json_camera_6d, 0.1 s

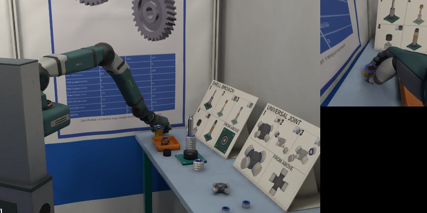R -5 119 2274, -10 59 80, 99 -5 16, 39, tips 15 19 124, 21 74 125, 4 73 125. Camera 746, -1 -96 -26
{"arm": {"position": [-0.005, 0.119, 2.274], "rotation": [-0.138, -0.808, 0.572, 0.985, -0.053, 0.162], "gripper": 0.039, "thumb": [0.015, 0.019, 0.124], "index": [0.021, 0.074, 0.125], "middle": [0.004, 0.073, 0.125]}}

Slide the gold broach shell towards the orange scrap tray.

{"arm": {"position": [-0.005, 0.119, 2.275], "rotation": [-0.125, -0.829, 0.546, 0.988, -0.054, 0.144], "gripper": 0.039, "thumb": [0.015, 0.018, 0.124], "index": [0.021, 0.075, 0.125], "middle": [0.004, 0.074, 0.125]}}
